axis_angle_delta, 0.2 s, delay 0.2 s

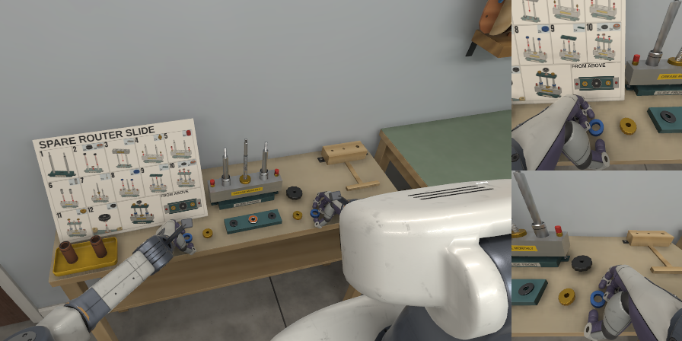R 614 -190 -2, 17 54 -83, 95 -31 0, 26, tips 16 18 106, 16 75 107, 7 43 74, -10 40 66, -22 39 60. L 613 200 -2, 16 -54 -83, -96 -29 0, 26, tips 16 -18 106, 16 -75 107, 7 -43 74, -10 -40 66, -21 -39 60. Base. Camera -32 203 890, 69 -21 -70, -26 -97 4

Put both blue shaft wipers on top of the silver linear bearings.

right position: 0.0 0.0 -0.2; gripper: 1.6; thumb: 0.1 0.9 0.0; index: 0.1 -0.9 0.0; middle: 0.0 0.0 -0.1; ring: 0.0 0.0 0.0; little: 0.0 0.0 -0.1
left position: 0.0 0.0 -0.1; rotation: -0.41 0.84 0.36 0.1; gripper: 1.7; thumb: 0.1 -0.9 0.0; index: 0.1 0.8 0.1; middle: 0.0 -0.1 0.0; ring: 0.0 0.0 0.0; little: 0.0 -0.1 0.0
base: 0.0 0.0 0.0
